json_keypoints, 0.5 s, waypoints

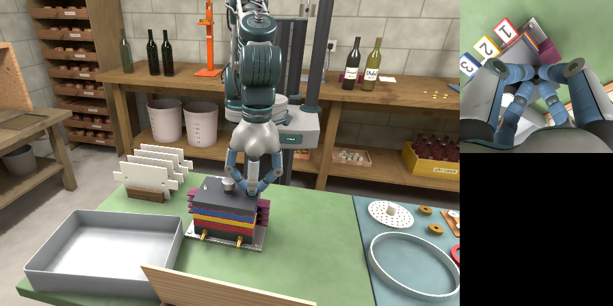R 593 14 146, 1 0 -100, 99 11 1, 15, tips 0 -17 157, 17 0 157, 0 17 158, -17 0 157. Base. Camera 1117 77 510, -86 -19 -48, -22 98 1
{"arm": {"points": [591.6, 14.5, 266.4, 575.1, 12.3, 146.3, 610.2, 16.3, 146.6], "thumb": [0.0, -17.1, 157.2], "index": [17.4, 0.0, 157.4], "middle": [0.0, 17.2, 157.7], "ring": [-17.4, 0.0, 157.4]}, "base": [0.0, 0.0, 0.000]}

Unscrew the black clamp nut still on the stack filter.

{"arm": {"points": [592.1, 13.9, 260.5, 586.4, -3.7, 140.5, 598.0, 30.6, 140.4], "thumb": [0.0, -18.1, 158.2], "index": [17.6, 0.0, 157.7], "middle": [0.0, 17.6, 157.1], "ring": [-16.4, 0.0, 157.5]}}
